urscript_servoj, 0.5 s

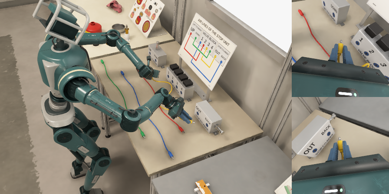R joints 73 58 -88 97 -154 78 96, 578 -427 95, 56 -55 -62, -70 -71 -1, 16. L joints 88 -7 -111 66 -128 99 123, 572 29 94, 54 58 -62, 73 -69 -1, 16. Torso joints 414. Base. Camera -78 -1340 1258, 30 68 -67, 92 -39 1
servoj([1.2742, 1.0169, -1.5423, 1.6868, -2.6816, 1.3629, 1.6752]) # right
rq_move(219) # right
servoj([1.5319, -0.1188, -1.9335, 1.1576, -2.2283, 1.7286, 2.1522]) # left
rq_move(219) # left
set_torso([0.414])
set_base([0.000, 0.000, 0.0000])

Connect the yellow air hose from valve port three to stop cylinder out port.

servoj([1.2601, 1.0470, -1.5958, 1.7417, -2.7240, 1.0529, 1.5123]) # right
rq_move(255) # right
servoj([1.4944, -0.2308, -1.9554, 1.0853, -2.3570, 1.4797, 1.9538]) # left
rq_move(255) # left
set_torso([0.415])
set_base([0.000, 0.000, -0.0001])
